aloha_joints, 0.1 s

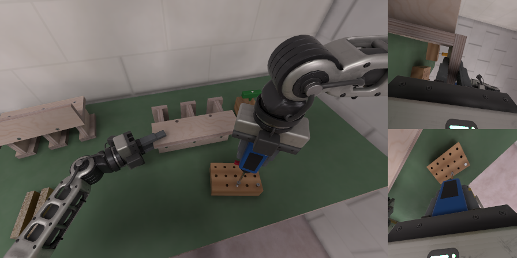R joints 97 44 -95 133 -87 86 109, 305 -127 218, 0 0 -100, -34 -94 0, 42. L joints -9 24 -9 106 -70 45 2, 415 98 139, 52 -86 0, -1 0 100, 18. Torso joints 465. Base. Head 0 50. Camera 117 0 534, 64 1 -77, 1 -100 0
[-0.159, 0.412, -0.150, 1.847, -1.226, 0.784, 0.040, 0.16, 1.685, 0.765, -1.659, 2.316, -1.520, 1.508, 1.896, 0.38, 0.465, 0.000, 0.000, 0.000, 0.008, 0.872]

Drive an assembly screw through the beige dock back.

[-0.159, 0.406, -0.149, 1.838, -1.216, 0.790, 0.035, 0.00, 1.769, 0.764, -1.603, 2.301, -1.398, 1.555, 1.884, 0.29, 0.466, 0.000, 0.000, 0.000, 0.010, 0.872]
